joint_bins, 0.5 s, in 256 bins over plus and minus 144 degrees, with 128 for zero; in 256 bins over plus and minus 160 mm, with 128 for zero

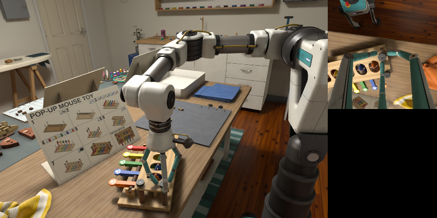R joints 95 -4 -103 76 -85 78 -152, 451 206 110, 0 0 -100, 63 77 0, 35, tips 0 -24 199, 21 12 199, -21 12 199. Torso joints 338. Base. Camera 313 690 612, 23 -87 -44, -97 -23 -4

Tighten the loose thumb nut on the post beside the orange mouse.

128 128 128 128 128 128 125 14 128 131 128 125 126 128 132 126 128 128 128 128 128
